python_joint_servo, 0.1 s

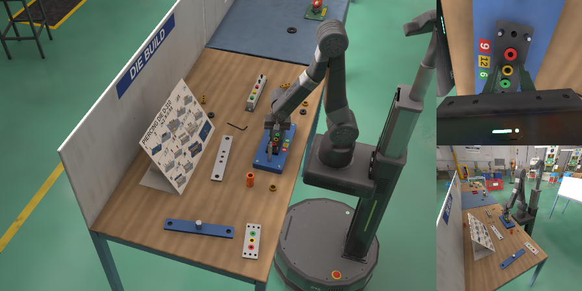R joints -18 21 127 0 32 93, 326 16 58, 1 0 -100, 97 25 0, 31. Torso joints 475. Base. Camera 82 1444 1493, 24 -65 -72, -95 -32 -2
arm.servo_j([-0.306, 0.371, 2.214, -0.003, 0.551, 1.622])
arm.gripper.move(0.031)
torso.move(0.475)
base.move(0.000, 0.000, 0.000)

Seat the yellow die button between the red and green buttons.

arm.servo_j([-0.307, 0.370, 2.224, -0.003, 0.542, 1.623])
arm.gripper.move(0.032)
